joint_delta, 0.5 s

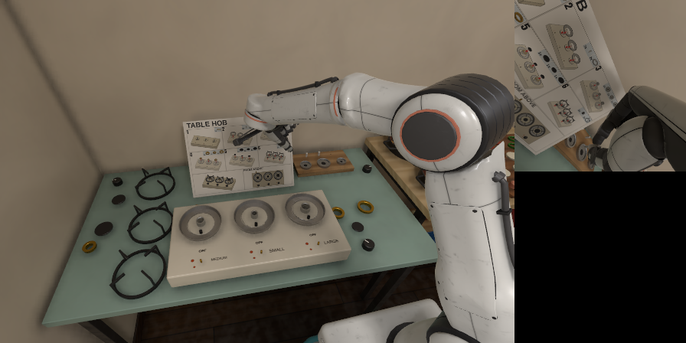R joints -24 27 90 -76 61 37, 727 105 225, 1 -53 -85, 99 -9 6, 0, tips 22 54 176, 24 79 178, 9 64 89, -14 61 79, -32 60 72. Torso joints 516. Base. Camera 24 366 762, 73 -15 -67, -20 -98 0

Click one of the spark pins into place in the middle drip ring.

R376589372456857531500t502511497i501490497m500500500r500500500l501500500 B500500500
